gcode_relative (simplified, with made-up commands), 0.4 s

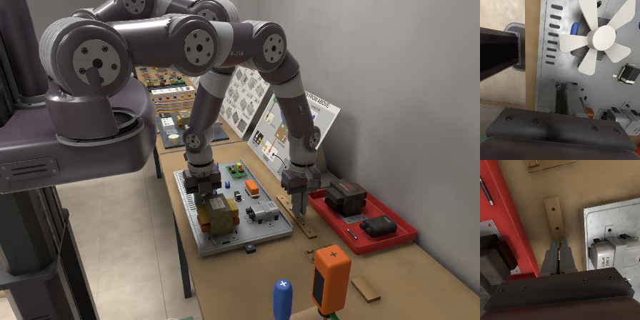R 504 -38 16, 0 0 -100, -100 0 0, 8. L 256 51 20, -1 0 -100, 100 -1 -1, 19. Base. Camera 119 -731 568, 27 85 -45, 95 -31 -3

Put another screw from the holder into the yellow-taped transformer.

T1 G91 G1 X-43.1 Y-26.0 Z36.2 A0.0 B0.0 C0.0 S6.0
T2 G91 G1 X26.7 Y2.2 Z30.3
